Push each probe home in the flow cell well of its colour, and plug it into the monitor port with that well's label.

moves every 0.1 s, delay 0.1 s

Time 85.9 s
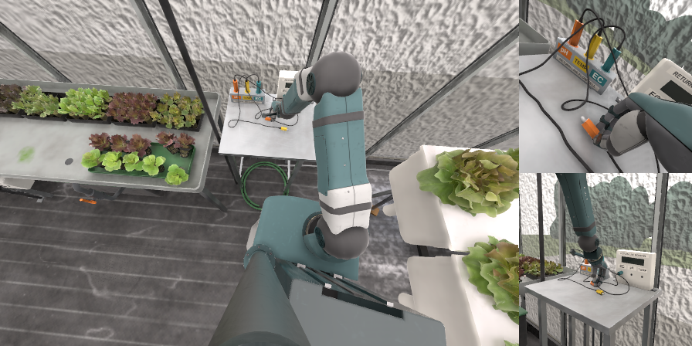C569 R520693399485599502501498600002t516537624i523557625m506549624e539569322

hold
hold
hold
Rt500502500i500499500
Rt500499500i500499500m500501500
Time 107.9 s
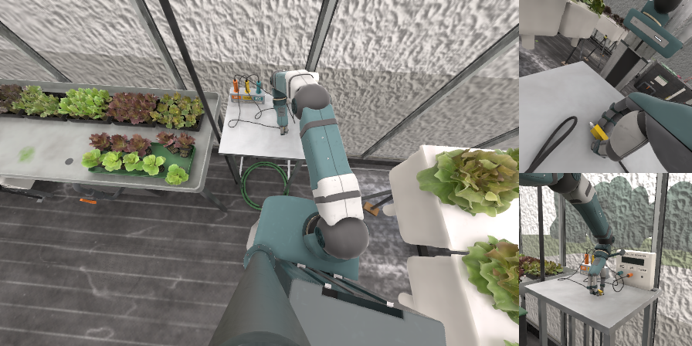C569 R534694384512599506500506400017t516533623i524566624m506564623e538597334

Rt502524490i498487496m499490497
Rt502521491i498486496
R498505501t502521491i498486496m500489496
R498506501500502498500t502521491i498485496
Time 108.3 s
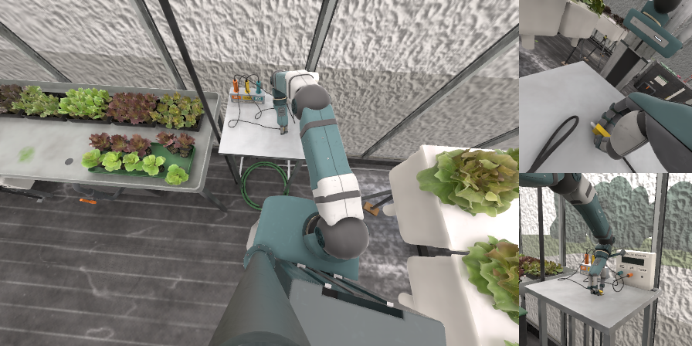C569 R534694384512599506500506400013t516536622i523565624m506562623e537597334

R498506501500505496500t502522491
R499507501499506495500
R499508501499505496500
hold
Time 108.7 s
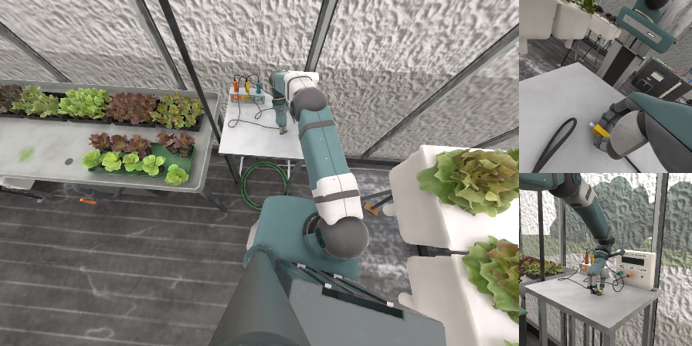C569 R534694384519598503493504400012t515535623i523563624m507562622e537601334

R499507501500501499500
hold
hold
R499500500501503498500t503522491i499489496m499491498
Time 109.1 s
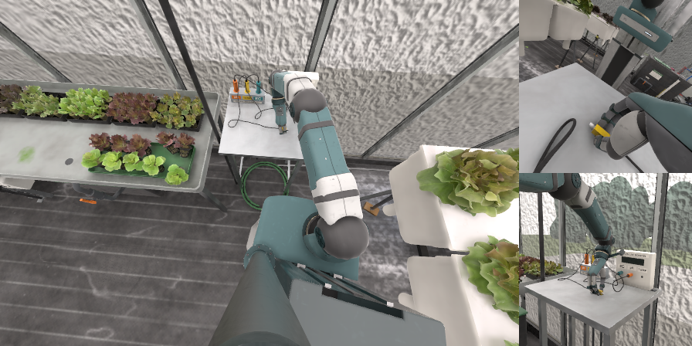C569 R534694384519598503492504400012t515535623i523563624m507561622e537601334

R499490500503506496500t502520492i499490497m499493499
R499472501505512492500t502518493i499491497
R499457500507518488500t502511497i499495499m499496499
R501454501511526485500t502510497
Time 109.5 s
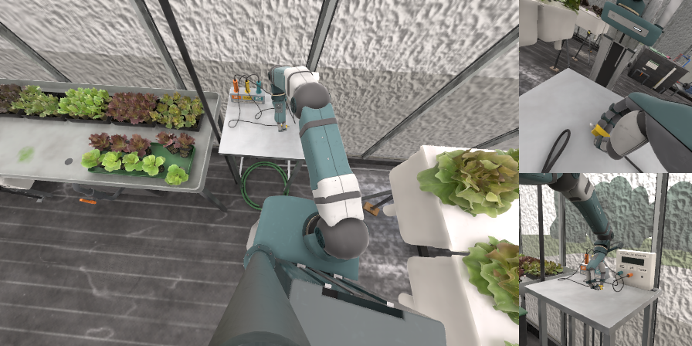C569 R534686384529596505479511403013t515535623i524563624m506562624e537595332

R503459504514532484500t502512496m500495498
R506472506515535485500t502514495i499493498m500494498
R508485507515537486500t502515495
R509490508516538488500t502516495i499491498m500492498
